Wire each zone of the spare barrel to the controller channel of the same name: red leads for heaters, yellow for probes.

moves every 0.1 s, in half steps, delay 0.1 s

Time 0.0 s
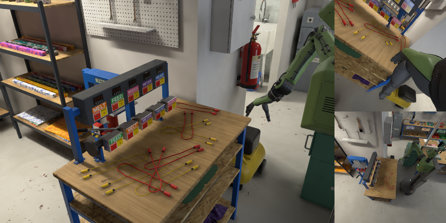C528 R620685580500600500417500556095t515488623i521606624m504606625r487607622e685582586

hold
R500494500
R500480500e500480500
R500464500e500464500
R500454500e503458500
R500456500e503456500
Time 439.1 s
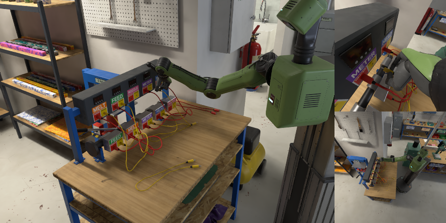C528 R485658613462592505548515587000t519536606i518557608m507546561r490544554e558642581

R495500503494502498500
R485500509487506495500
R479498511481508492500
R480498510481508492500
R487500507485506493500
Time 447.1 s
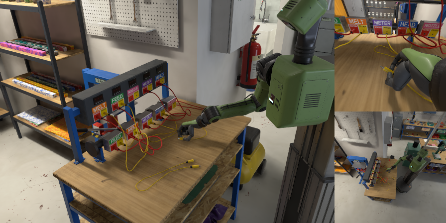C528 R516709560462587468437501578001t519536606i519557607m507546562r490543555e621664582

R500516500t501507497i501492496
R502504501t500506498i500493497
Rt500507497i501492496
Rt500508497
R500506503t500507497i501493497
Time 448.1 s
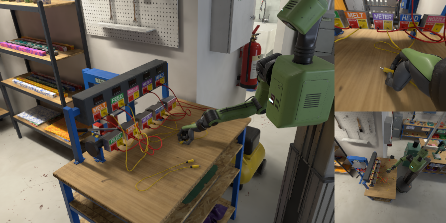C528 R516712559462586467436501577001t519535606i519557607m507546562r490543555e621666579

Rt500505498m500499501r500500501
Rt500511495i501490495m500499502r500500502
R502502504t501517491i503484491
R503478500t502519490i504483490
R504446495502504501500m500500499r500500499
R496412499506506502500t502516491i504484490
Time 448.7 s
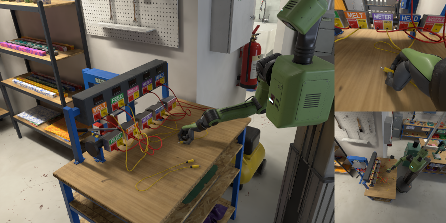C528 R517712559462587467436501577000t519536606i519557607m507545564r490543557e621665580

R487400510512510501500t501512494i503488493m500501498r500501498
R472404529513518503500t500508496i502491495
R459414549513526503500t500510495i502489494
R454420563512532504500t501513493i503487492
R454422568509534505500t501515492i503486491
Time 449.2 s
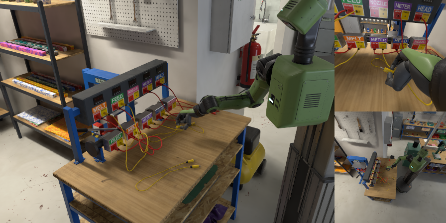C528 R513690563457588479445494583000t519536606i519557607m507546562r490544555e611660587

R459422569506538505500t502513493i503488492
R461420569503542505500t502515492i503486491
R463422570499544507500t502516491i504484490
R466424573498544509500t502518489i504483488
R468428577495546509500t502517490i504484489
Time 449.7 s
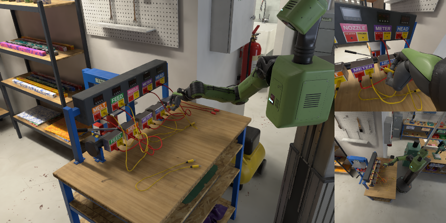C528 R500668583450586501481487597000t519536606i519557607m507546562r490544555e592656589

R470434578491548508500t501512494i503488493
R471450576486548505500t501508497i502491495
R473468573483546502500t501510495i503489493
R473490567480544497500t501513493i503488492
R472508559475540493500t501515492i503486491
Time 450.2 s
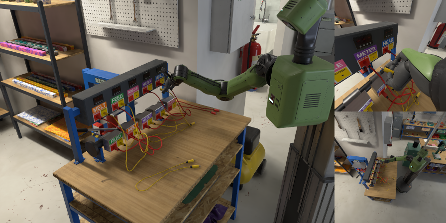C528 R491653603449585514523498597001t519535607i519556607m507546562r490544555e573648587

R473524545472534491500t502517490i504485489
R477532530473528489500t502518489i504483488
R479526517477520490500
R481516511481514492500
R484506510484510495500t502516491i504484489
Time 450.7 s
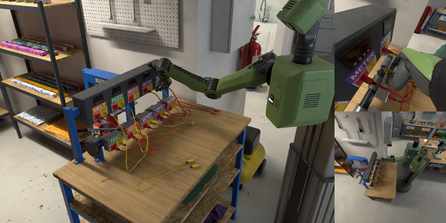C528 R484659614460592506551516585000t519536606i519556607m507546562r490544555e558642581

R487500507487508495500t501512494i503488492
R492498504491504498500t500507497i502492495
hold
R500500500500500500500
hold
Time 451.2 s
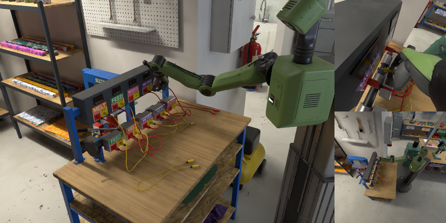C528 R481659615464593499556523579001t518535606i519557607m507546562r490544555e552636578

hold
R496496502496502499500
R495494503491504495500t501510495i501490493m500499501
R493494505489504494500t501511495i501489493
R495496503489504494500t502511495
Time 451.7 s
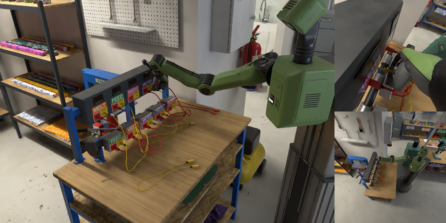C528 R481659615464593497557524578001t518535606i520557607m507546562r490544555e550634578

hold
R500498500
R500498500500500500500
R500498500
hold
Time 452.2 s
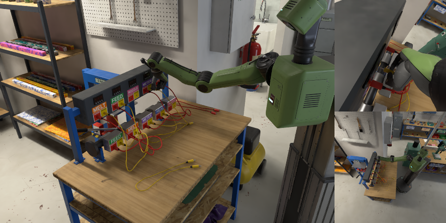C528 R480658616467594492560527576000t518535606i519556607m507545563r490544555e547631577

R500500500503498502500
R500500500506498502500
R500500500503498502500
R499498502
R496498502
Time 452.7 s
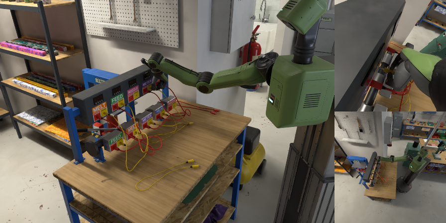C528 R480658616466594494558526577000t518535606i519556607m507545563r490544555e548632577

R493498505499500502500
R491498505
R493500505499500502500
R496500502
Rt502512494i503488492
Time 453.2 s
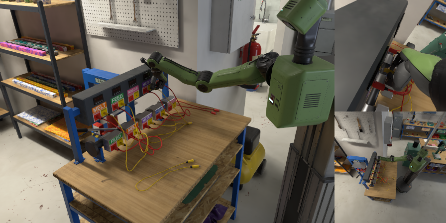C528 R479658617465593493558528577000t518535606i519556607m507545563r490544555e547630577

Rt502515493i503486491r500499501
Rt503517491i504484489
Rt503520488i504482486
R496500502t503521487i505480485
R495500503499500502500
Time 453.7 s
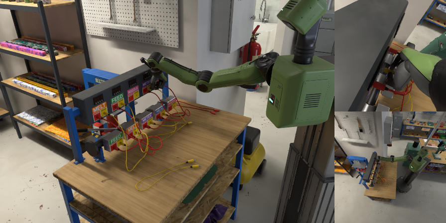C528 R479658617464593493558528577000t518536606i519557607m507545563r490543556e547630577

R491500505498500503500
R487500507496500502500
Rt504520488
hold
R493500502
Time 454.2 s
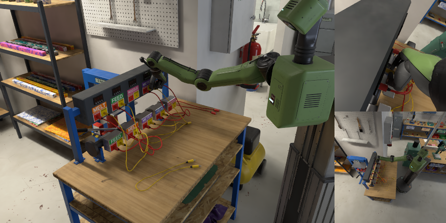C528 R477658618464593491558530576000t517537606i519557607m507545563r490543556e546628577

hold
Rt504519489i505481486
R491502505499500502500
R488504506
R487504507
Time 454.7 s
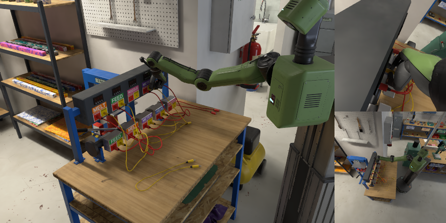C528 R477658618463593490558531576000t517537606i519557607m507545563r490543556e546628577

R485504509499498502500
R484504510498500503500
R487502507
Rt503519488i504481488
R487504507
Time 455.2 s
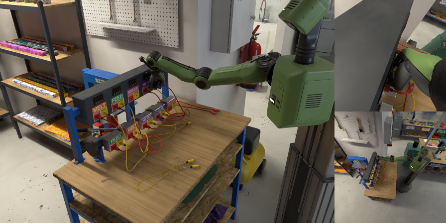C528 R476658619462592489558533575000t517537606i518557607m507545563r490543556e544626576

hold
R489504507
hold
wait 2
R495502503501498498500t504515492i503485491
R499500502t501505497i501494497
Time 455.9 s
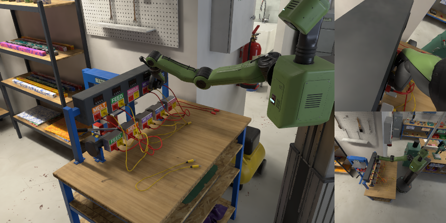C528 R475658619461592489558533575000t515537605i518557608m507545563r490543556e544626576

R500500500501498498500t500499500i500501500
R500496500501498498500t500498500i500502500
R510484500502498497500t500497500i500503500
R522470497505500497500t500496500i500503499
R528468494510496497500t501496501i499504500m500499505r500498504
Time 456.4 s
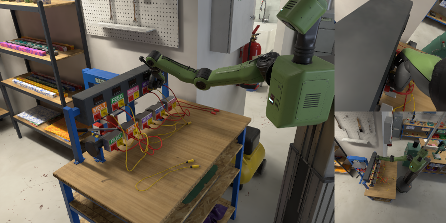C528 R476657619462592490557531576002t515535606i518560608m507545563r490543556e545627577

R525476491516492502500t502497501i499503500m500498507r500497506
R520486490522490504500t502498500m500499508r500498507
R521492489525486507500m500500506r500499506
R525494484528480507500t501499500r500500504
R530496478529476505500m499501503
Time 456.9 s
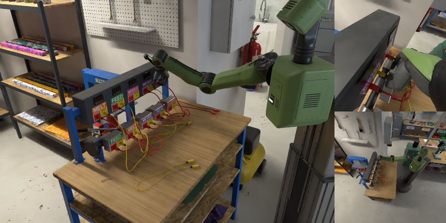C528 R482651617461592503551519584007t517531606i518564608m507543571r490540564e554635581

R537506473526468495500
R539516467524464486500
R541528466522462479500
R543536465518462474500
R545542462518462471500
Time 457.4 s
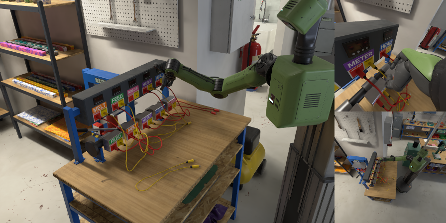C528 R492654611464592514524495597008t517530606i518564608m506544574r490540566e569645587

R548544459515462471500
R547546456513462470500
R550550453511462470500
R551552451509462469500
R553552448508460471500
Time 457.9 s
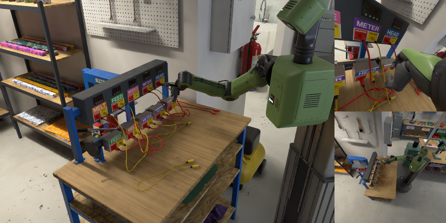C528 R506666600483597518486480597008t517530606i518564608m506544574r490540566e583651590

R556550447507460472500
R559550447505460471500
R560550446502460471500
R560550446501460473500
R555544452500464477500
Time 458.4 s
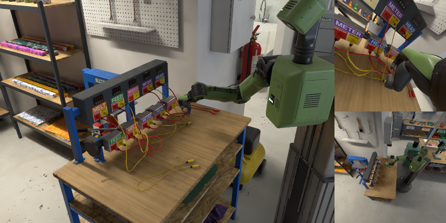C528 R521678589500598521450482585008t517530606i518564608m506544574r490540566e598656590

R546534460499472482500
R526520477499484489500
R506508489
R498502496
R498500499
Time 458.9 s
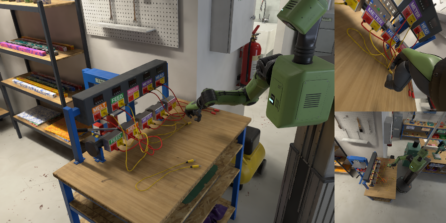C528 R532686579511597523429491570008t517530606i518564608m506544574r490540566e607658589

B500500499
B500500489
B500500472
R502500501 B500500455
B500500451
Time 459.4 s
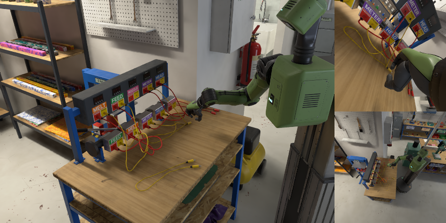C528 R535686582512597522432492572008t517530606i518564608m506544574r490540566e610658590

B500500458
B500500476
hold
R497500498
hold
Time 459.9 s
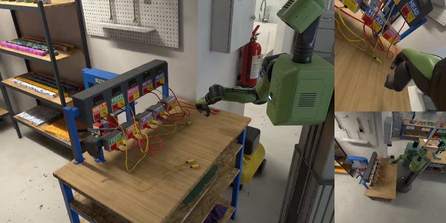C528 R548687594514597521441491580008t517530606i518564608m506544574r490540566e622658592

hold
hold
hold
R499504502t500499500i500501500
R495526509499496494500
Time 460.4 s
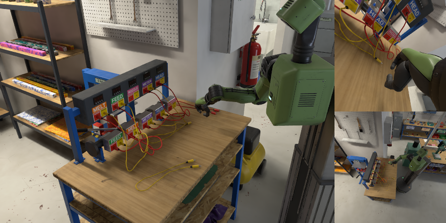C528 R547687593514597521440492580008t517530606i518564608m506544574r490540566e622658592

R492552519497492488500
R485574529497490485500
R474580536497488488500
R461566540498490493500
R452548541498494499500
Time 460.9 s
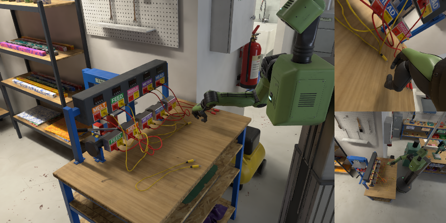C528 R544701599522595520435499576010t518529606i518565608m506544574r490540566e622662588

R453526537
R461510530
R467504525
R471506521
R480518515499498502500
